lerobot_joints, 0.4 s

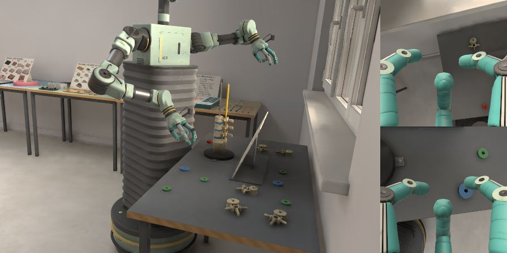R joints 49 49 -92 121 29 -73 -154, 467 -176 96, 62 17 -76, 1 -98 -21, 48, tips 0 -32 138, 37 22 146, 18 -11 95. L joints 120 75 -104 133 108 -114 -129, 447 410 437, 52 28 -81, 69 -70 20, 50, tips 0 34 139, 39 -23 147, 18 11 95. Torso joints 449. Base. Camera 1461 -1083 523, -71 66 -25, 67 74 5
{"right_j1.pos": 48.5, "right_j2.pos": 48.9, "right_j3.pos": -91.8, "right_j4.pos": 120.9, "right_j5.pos": 28.7, "right_j6.pos": -73.2, "right_j7.pos": -153.9, "right_grip.pos": 34, "right_thumb_x.pos": 0.0, "right_thumb_y.pos": -31.7, "right_thumb_z.pos": 138.4, "right_index_x.pos": 37.5, "right_index_y.pos": 21.7, "right_index_z.pos": 146.5, "right_middle_x.pos": 17.8, "right_middle_y.pos": -10.8, "right_middle_z.pos": 95.2, "left_j1.pos": 120.5, "left_j2.pos": 74.7, "left_j3.pos": -103.6, "left_j4.pos": 133.1, "left_j5.pos": 107.6, "left_j6.pos": -113.8, "left_j7.pos": -129.2, "left_grip.pos": 35, "left_thumb_x.pos": 0.0, "left_thumb_y.pos": 33.7, "left_thumb_z.pos": 138.7, "left_index_x.pos": 39.2, "left_index_y.pos": -22.7, "left_index_z.pos": 146.9, "left_middle_x.pos": 17.6, "left_middle_y.pos": 10.6, "left_middle_z.pos": 95.4, "t1.pos": 448.5, "forward.pos": 0.0, "left.pos": 0.0, "turn_left.pos": 0.0}

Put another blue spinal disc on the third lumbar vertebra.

{"right_j1.pos": 46.4, "right_j2.pos": 53.0, "right_j3.pos": -91.6, "right_j4.pos": 111.1, "right_j5.pos": 23.0, "right_j6.pos": -60.7, "right_j7.pos": -155.0, "right_grip.pos": 34, "right_thumb_x.pos": 0.0, "right_thumb_y.pos": -31.8, "right_thumb_z.pos": 138.4, "right_index_x.pos": 38.2, "right_index_y.pos": 21.7, "right_index_z.pos": 146.3, "right_middle_x.pos": 17.9, "right_middle_y.pos": -10.9, "right_middle_z.pos": 95.1, "left_j1.pos": 120.3, "left_j2.pos": 74.8, "left_j3.pos": -103.6, "left_j4.pos": 133.1, "left_j5.pos": 107.4, "left_j6.pos": -113.7, "left_j7.pos": -129.2, "left_grip.pos": 35, "left_thumb_x.pos": 0.0, "left_thumb_y.pos": 33.6, "left_thumb_z.pos": 138.7, "left_index_x.pos": 39.9, "left_index_y.pos": -22.8, "left_index_z.pos": 146.6, "left_middle_x.pos": 17.5, "left_middle_y.pos": 10.6, "left_middle_z.pos": 95.4, "t1.pos": 449.1, "forward.pos": -0.1, "left.pos": 0.1, "turn_left.pos": 0.0}
